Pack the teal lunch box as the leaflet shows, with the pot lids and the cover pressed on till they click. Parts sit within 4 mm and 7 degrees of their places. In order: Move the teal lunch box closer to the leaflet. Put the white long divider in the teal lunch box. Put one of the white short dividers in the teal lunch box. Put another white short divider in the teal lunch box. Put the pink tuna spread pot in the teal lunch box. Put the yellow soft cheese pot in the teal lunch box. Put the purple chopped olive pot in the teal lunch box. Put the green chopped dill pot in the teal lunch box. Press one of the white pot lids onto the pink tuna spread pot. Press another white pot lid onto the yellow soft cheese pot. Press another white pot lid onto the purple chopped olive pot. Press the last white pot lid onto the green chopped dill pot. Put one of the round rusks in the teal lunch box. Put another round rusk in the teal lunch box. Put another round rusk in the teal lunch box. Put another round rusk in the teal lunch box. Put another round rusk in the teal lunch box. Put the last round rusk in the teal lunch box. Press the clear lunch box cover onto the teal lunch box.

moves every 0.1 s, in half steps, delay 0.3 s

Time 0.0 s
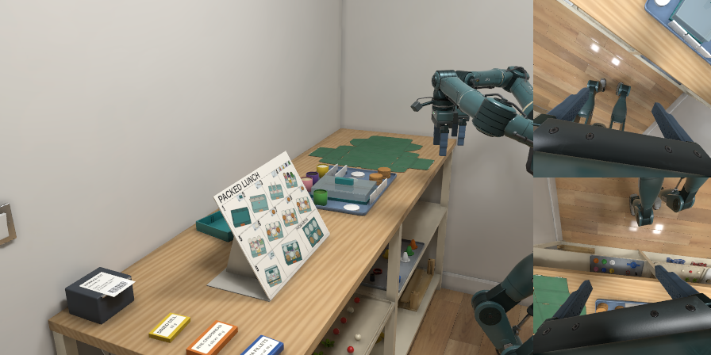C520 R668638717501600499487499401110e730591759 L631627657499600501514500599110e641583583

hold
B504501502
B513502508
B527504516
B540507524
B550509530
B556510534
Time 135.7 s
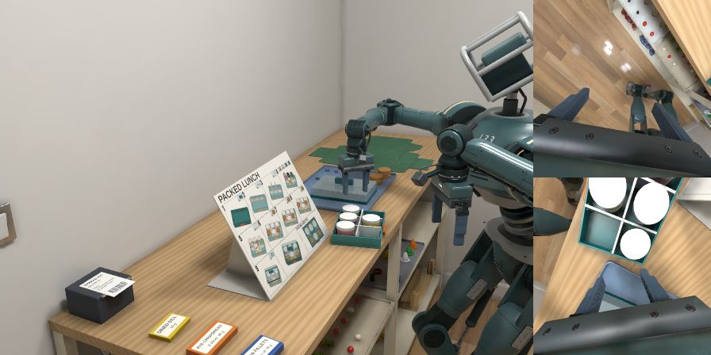C520 R571667673500600499405500470061e607614736 L598637527499600501489499599110e654606484

R541500596502496499500
R539500597500496500500
R541500596499496498500
R541500596501494497500
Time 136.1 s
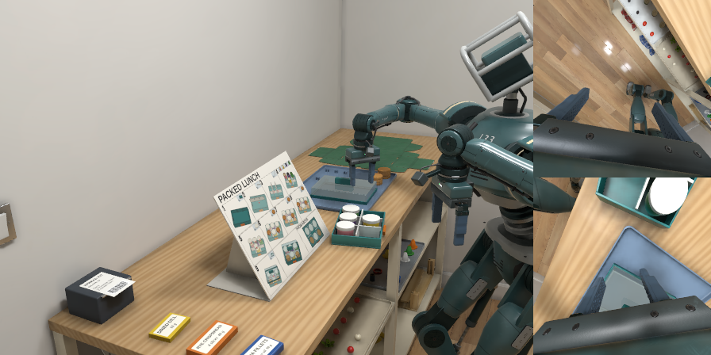C520 R578667691500600500406500467061e628614747 L598637527499600501489499599110e654606484

R540500594e588504507
R541500596502496499500e585508500 Le504496499
R541500596502494499500
R540500594
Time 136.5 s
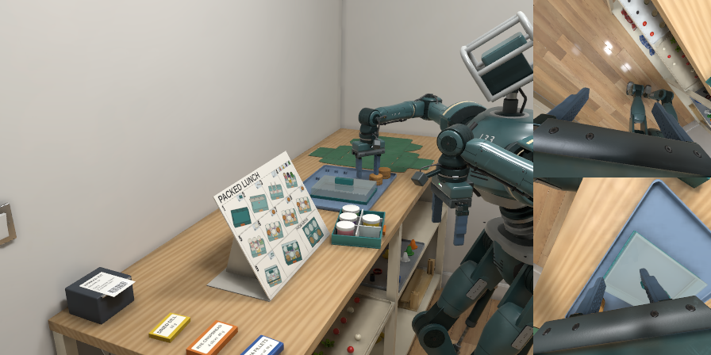C520 R587667712500600499407500463061e650614752 L598637527499600501489499599110e654606484

R542502593502496499500
R538506588500496500500
R527520565500496500500
R515532535e516502498
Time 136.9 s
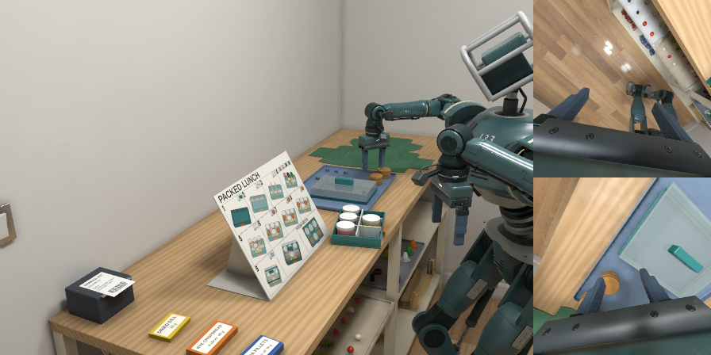C520 R596667734500600500408500460061e668614751 L598637527499600500489499599110e655605484

R506524515e504504499
R501510504502500499500e501502502
Re498500501
hold
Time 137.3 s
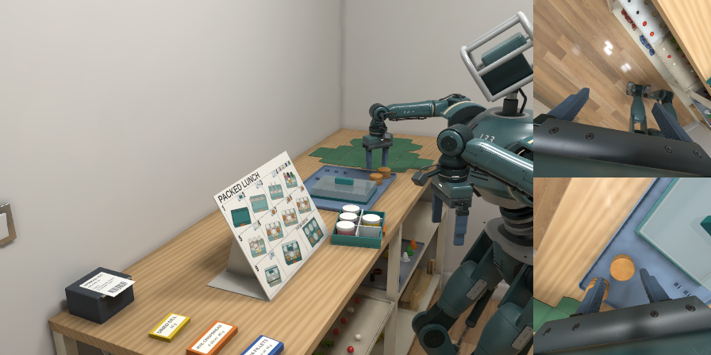C520 R601672746500600499409500458061e676614749 L598637527499600500489499599110e654606484

R500502500
R497518499
R497534499
R497538499
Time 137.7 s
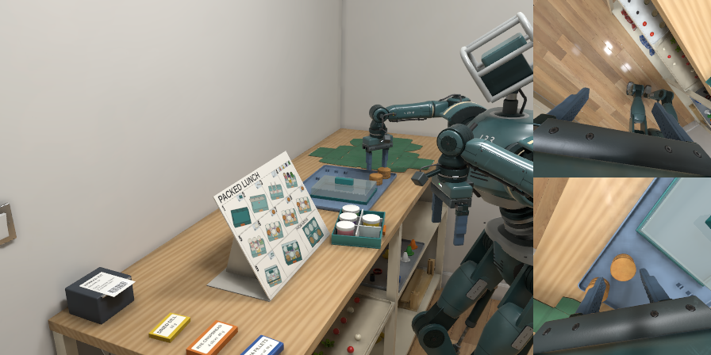C520 R601672746500600500409500458061e676615749 L598637527499600500489499599110e654606484

R498532501
R500518500
hold
hold
